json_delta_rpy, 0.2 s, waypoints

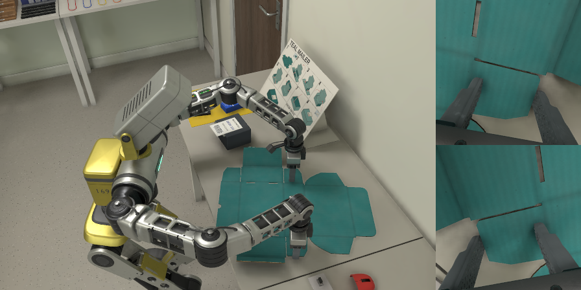R 558 -160 13, 0 4 -100, -1 100 4, 61. L 554 170 12, 0 -4 -100, -2 100 -4, 60. Base. Camera 460 -965 1187, -11 73 -67, 99 10 -6

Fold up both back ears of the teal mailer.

{"right": {"position": {"x": -1.0, "y": 6.9, "z": 18.7}, "rotation": {"roll": 1.3, "pitch": -0.1, "yaw": 0.1}, "grip": 0.54}, "left": {"position": {"x": -0.3, "y": -7.3, "z": 18.7}, "rotation": {"roll": -0.9, "pitch": 0.1, "yaw": -0.1}, "grip": 0.54}, "base": {"forward": 0.7, "left": -0.2, "turn_left": 0.0}}
